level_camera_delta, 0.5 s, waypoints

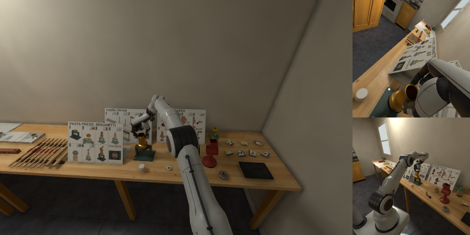R -245 610 733, 0 100 -1, -100 0 9, 23, tips 21 37 176, 23 101 177, 9 63 90, -14 59 81, -31 59 73. Base. Camera 813, 0 53 85, 100 0 0

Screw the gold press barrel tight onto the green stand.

R499500499501548500485t503529492i501478494m500501498r499502498l500501499 B500500500
